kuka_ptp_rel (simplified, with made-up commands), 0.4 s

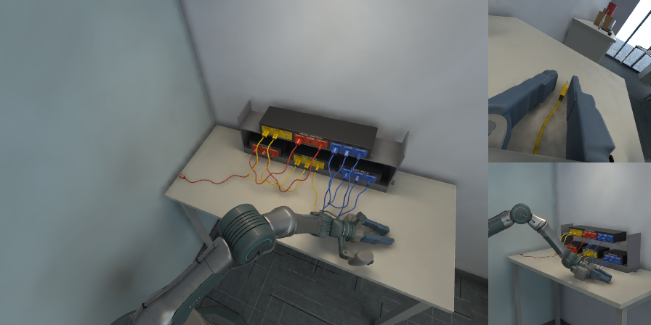R joints 34 58 85 -121 48 -38, 606 -581 20, 23 -92 -31, -96 -27 8, 22. Torso joints 26. Base. Camera 125 -372 945, 54 34 -77, 38 -91 -13

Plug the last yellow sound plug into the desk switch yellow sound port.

PTP_REL {A1 -0.06, A2 0.14, A3 -0.21, A4 0.01, A5 0.12, A6 0.24}
GRIP(0.3)
